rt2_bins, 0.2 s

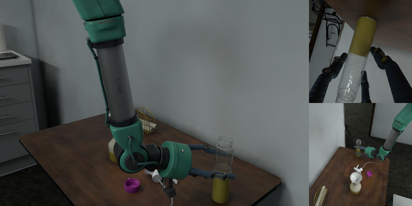R 806 -322 839, 87 -37 -33, -7 57 -82, 70. Camera 173 -747 1308, 61 72 -34, 77 -64 1

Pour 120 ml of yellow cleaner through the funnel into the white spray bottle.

0 128 128 129 128 128 128 129
